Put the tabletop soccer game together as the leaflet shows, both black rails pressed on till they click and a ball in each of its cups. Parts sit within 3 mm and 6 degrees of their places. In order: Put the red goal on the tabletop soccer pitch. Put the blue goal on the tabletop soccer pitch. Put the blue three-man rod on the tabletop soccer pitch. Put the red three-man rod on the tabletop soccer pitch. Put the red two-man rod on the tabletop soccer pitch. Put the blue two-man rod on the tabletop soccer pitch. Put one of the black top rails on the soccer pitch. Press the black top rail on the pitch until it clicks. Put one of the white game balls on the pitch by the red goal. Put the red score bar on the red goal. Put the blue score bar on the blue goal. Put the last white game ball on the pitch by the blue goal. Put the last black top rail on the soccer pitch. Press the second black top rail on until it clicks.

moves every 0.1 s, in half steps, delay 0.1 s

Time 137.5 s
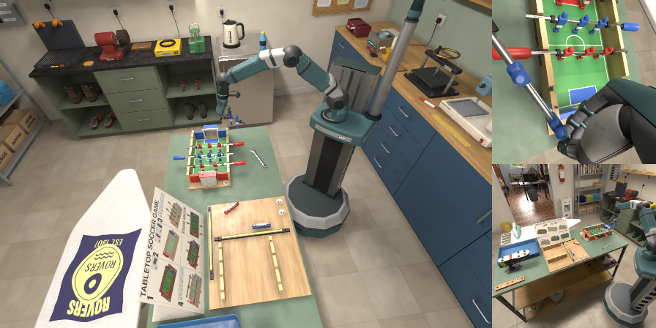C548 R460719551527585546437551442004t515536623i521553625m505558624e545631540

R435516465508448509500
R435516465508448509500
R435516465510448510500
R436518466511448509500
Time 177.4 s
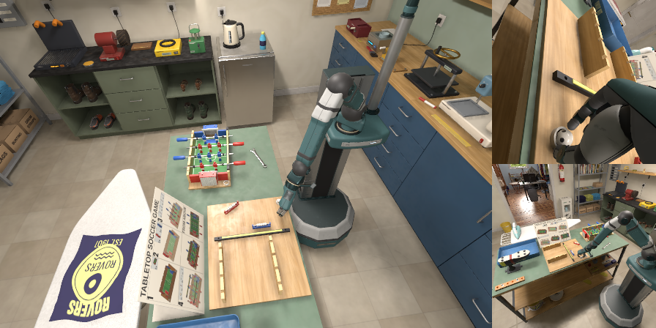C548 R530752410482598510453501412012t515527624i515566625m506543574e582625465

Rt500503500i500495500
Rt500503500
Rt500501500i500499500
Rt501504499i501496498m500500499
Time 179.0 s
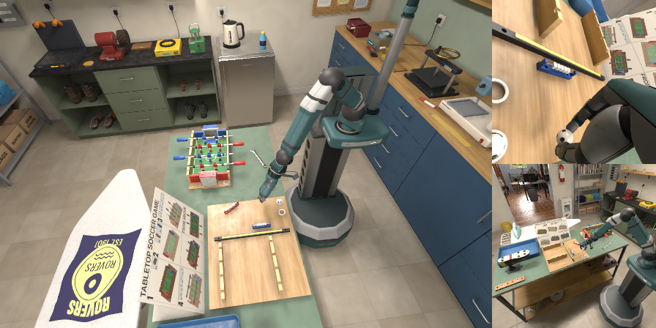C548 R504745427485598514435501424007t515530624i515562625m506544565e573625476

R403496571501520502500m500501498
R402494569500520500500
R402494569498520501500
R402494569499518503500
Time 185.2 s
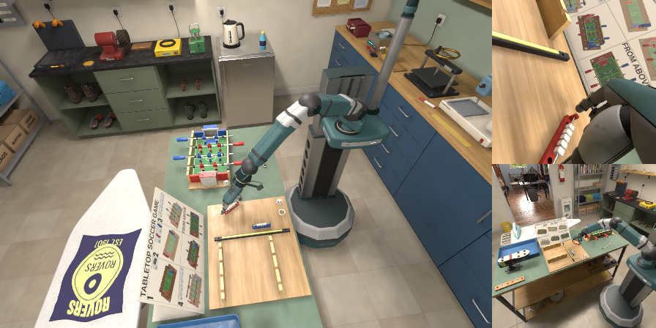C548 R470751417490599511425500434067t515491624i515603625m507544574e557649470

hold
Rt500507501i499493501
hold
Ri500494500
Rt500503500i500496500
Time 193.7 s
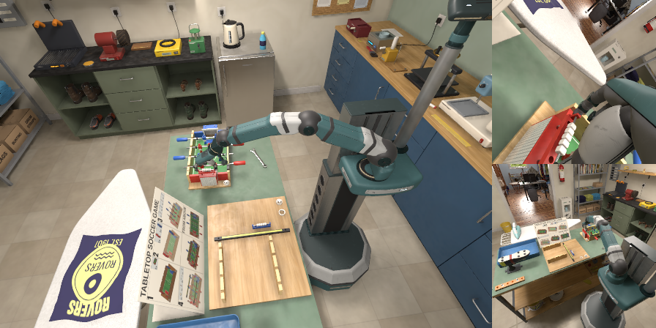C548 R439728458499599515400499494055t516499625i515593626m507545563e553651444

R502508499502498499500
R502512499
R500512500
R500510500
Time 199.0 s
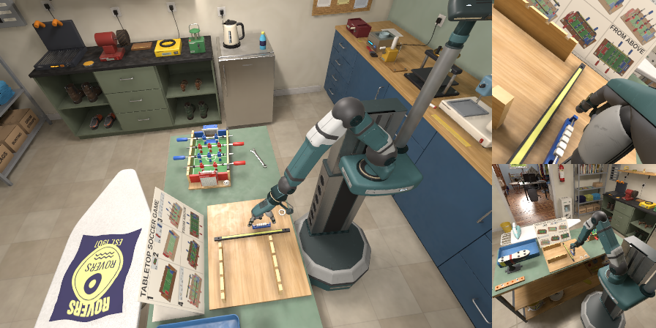C548 R505750392502599488401501489067t516491624i515602625m507544574e575622418

hold
hold
Rt499507501i500495501
hold
Ri500495500
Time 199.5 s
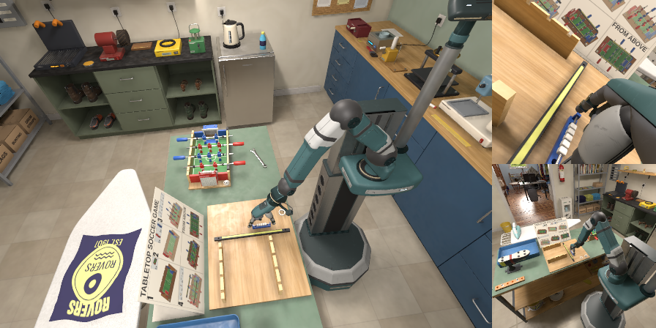C548 R505751392502599488401501489062t515495624i515599626m507544574e574623418

Rt500504500i500496500
hold
Rt500499500i501500500
Rt500503501i500496501m500500499
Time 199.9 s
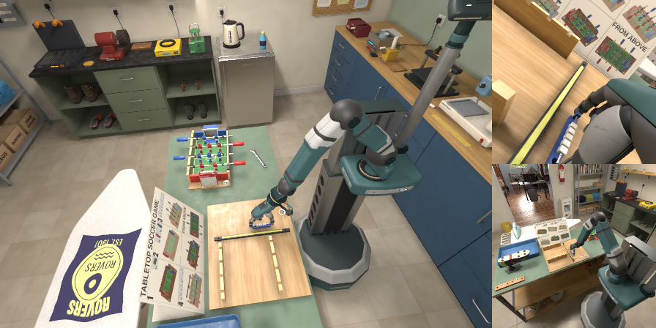C548 R505751392502599488401501489056t515498625i515596626m507544574e574623418

Rt500508501i500491501m500500497
R500498500t500510501i500490501
R500488500m500500497
R499476498t500510501i500491501m500500497
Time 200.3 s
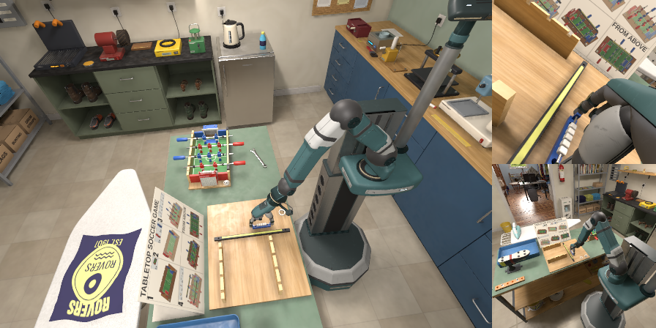C548 R505751392502599488401501489055t515499625i515594626m507544571e575622418

R494460499i501491501m500500497
R486446497m500500497
R477434499
R470428499500502500500m500500497
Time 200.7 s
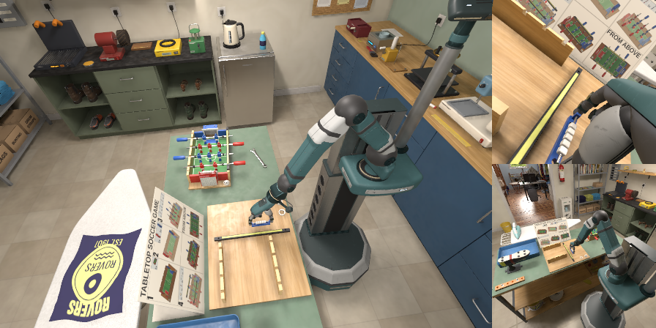C548 R503742392502599488401501489054t515499625i516594626m507544567e580617420

R468432500
R473442499m500500497
R484466499
hold
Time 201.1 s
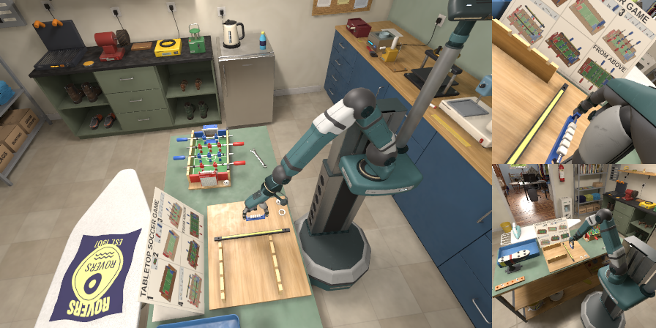C548 R497729392502599488401501490054t515499625i516594626m507544564e584614421

Rt501510501i500491501m500501499
hold
hold
B497500500
B491500500
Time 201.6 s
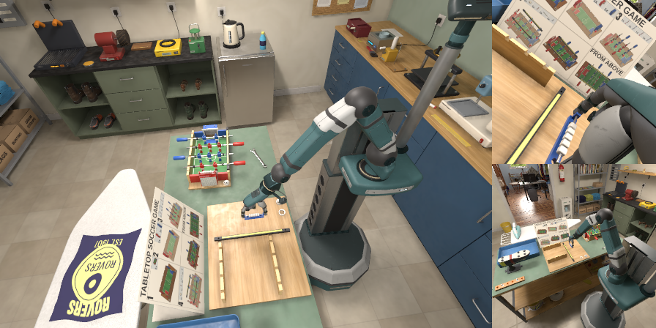C548 R497728392502599488401501490055t515499625i515594626m507545563e584614422

B483500500
B476500500
B469500500
B463500500
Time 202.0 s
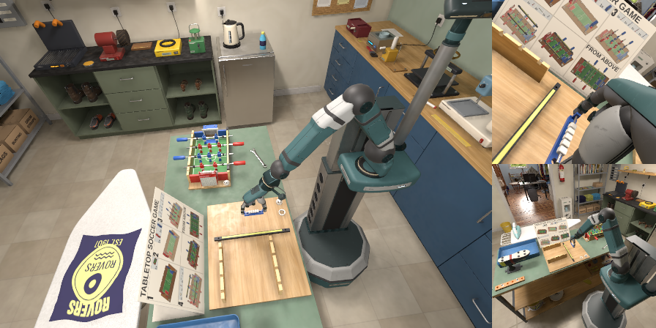C548 R496728399502599488401501490055t515499625i515594626m507545563e583614431

B457500500
B451500500
B445500499
B440500499
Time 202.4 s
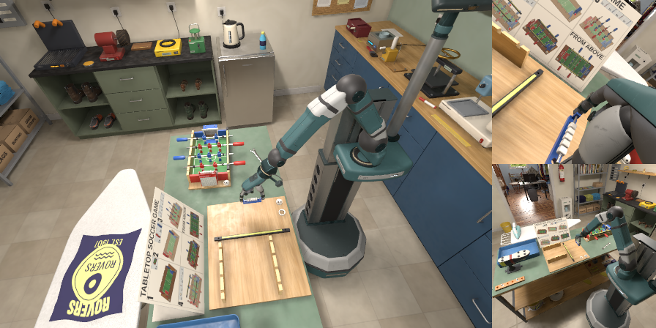C548 R495729417502599488401501490055t515499625i515594626m507545563e582614450

B436500500
B432500500
B429500500
B426500499
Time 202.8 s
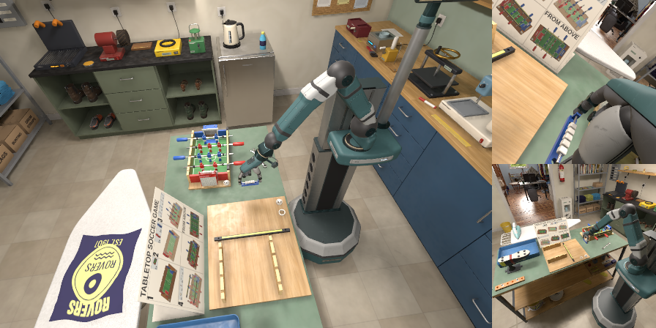C548 R492728444502599488401501490055t515499625i515594626m507545563e580614477

B424500500
B423500500
B422500500
B423500499
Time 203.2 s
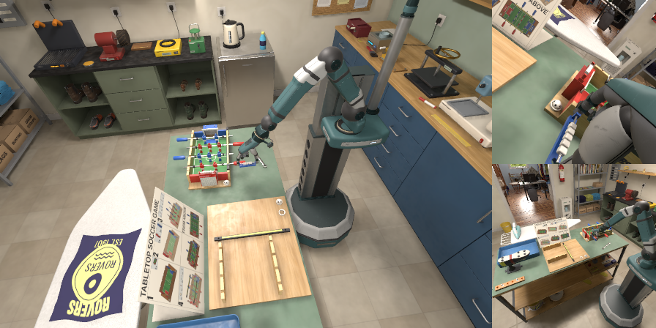C548 R490728475502599488401501490055t515499625i515594626m507545563e577614509

B423500499
B424500500
B427500500
B430500500
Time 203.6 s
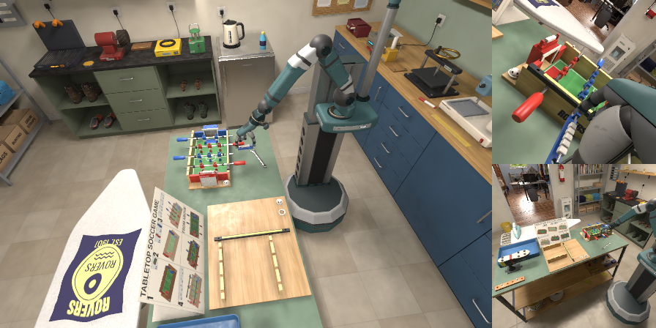C548 R487728507502599487401501490055t515499625i515594626m507545563e574614540

B433500499
B436500500
B441500500
B446500500
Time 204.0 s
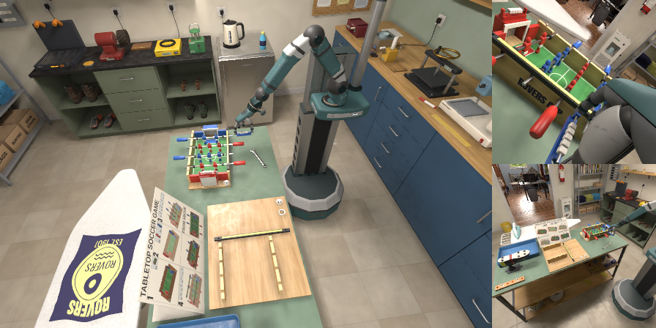C548 R485728537502599487400501490055t515499625i515594626m507545563e572614566

B452500499
B457500499
B464500500
B470500500
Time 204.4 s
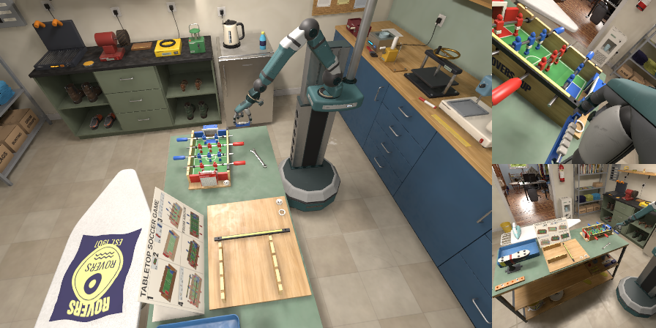C548 R483728553502599487400501490055t515499625i515594626m507545563e571614584

B477500500
B484500500
B492500500
hold
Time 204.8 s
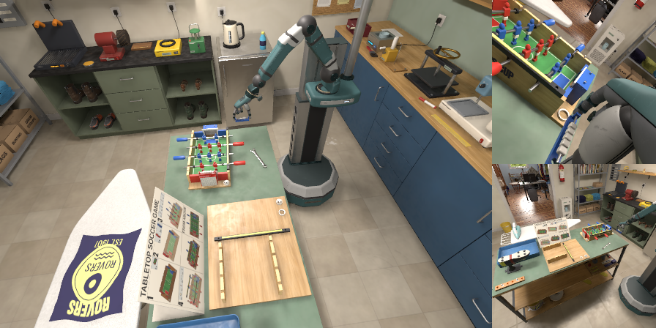C548 R483728562502599487400501490055t515499625i515594626m507545563e570614591

hold
hold
hold
R473496496
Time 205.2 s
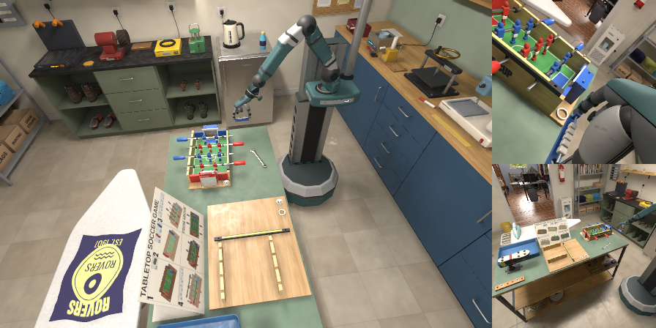C548 R483728562502599488400501490055t515499625i515594626m507545563e570614591

R443494491500502500500
R416492487
R403490486498504501500
R399488487
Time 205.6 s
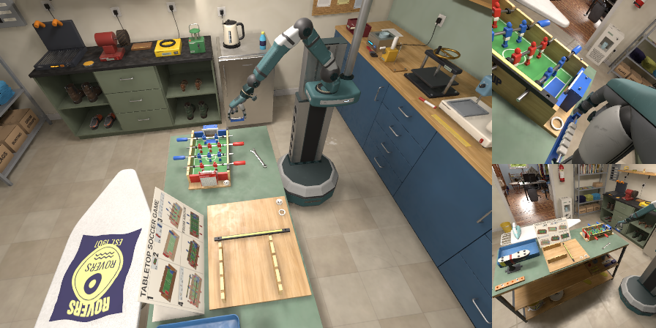C548 R471727560502599488400501491055t515499625i515594626m507545563e562620590

R397488488498504501500
R397488488
R397490488499502503500
R403494489499502503500
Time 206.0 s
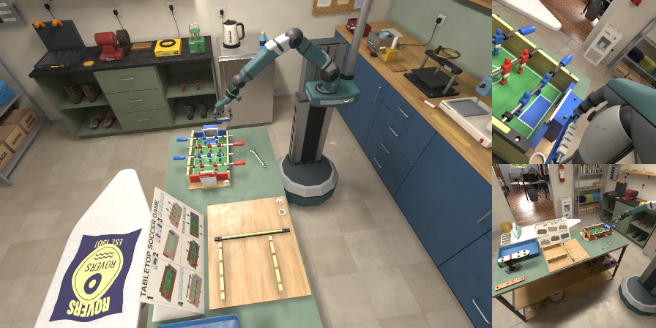C548 R450725557502599487400501494055t515499625i515594626m507545563e551632588

R413502489
R438514491499502503500
R465524495
R487518499
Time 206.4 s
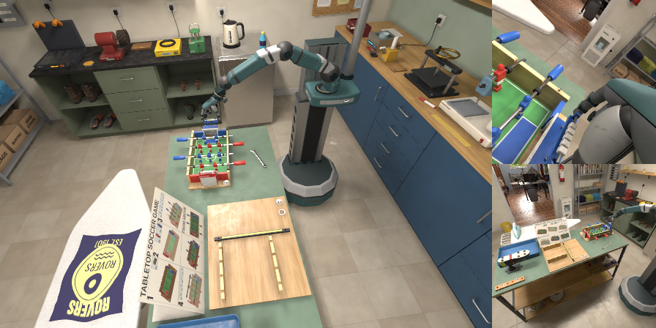C548 R434727555501599487400501495055t515499625i515594626m507545563e543645586

R496508501
hold
hold
R502504499
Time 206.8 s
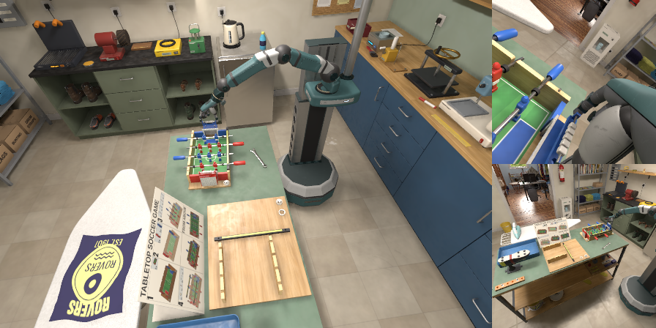C548 R433728555501599486400500495055t515499625i515594626m507545563e542646586

R502508499
R500512500
R500512500500502500500
R501512502
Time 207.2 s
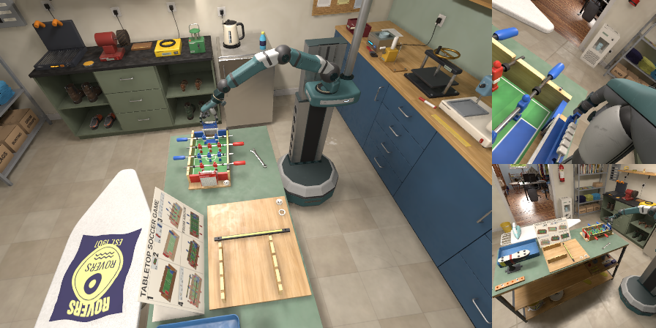C548 R433730555501599486400500495055t515499625i515594626m507545563e542647586

R501510502
R500510500500500500500
R499508498
hold
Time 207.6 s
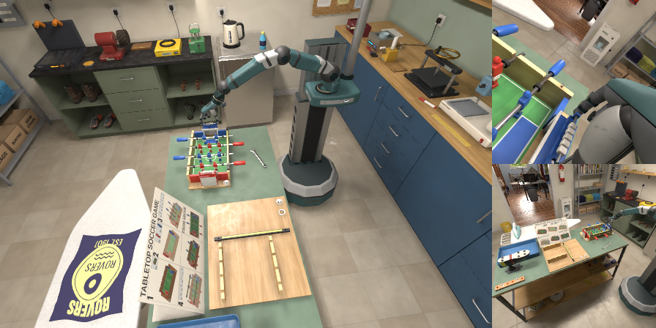C548 R433732555501599486400500495055t515499625i515594626m507545563e541648586

hold
Rt501507501i500493501
Rt500502500i500498500
Rt500499500i500501500
Rt500497500i500503500
Rt500495500i500505500
Rt500494499i500506499m500499505
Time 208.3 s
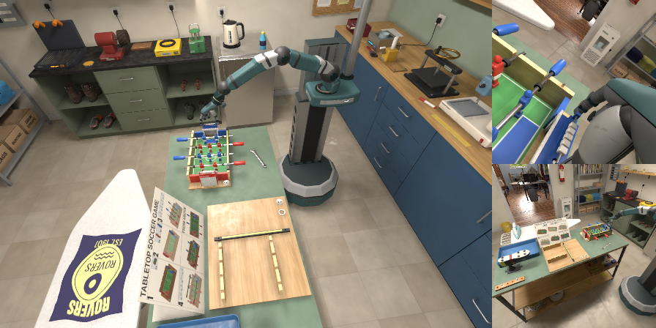C548 R433733555501599486400500495059t515496625i515597626m507545563e541648586

Rm500498507
Ri500502499m500498507
R500496500m500500506
R500470500t500499500
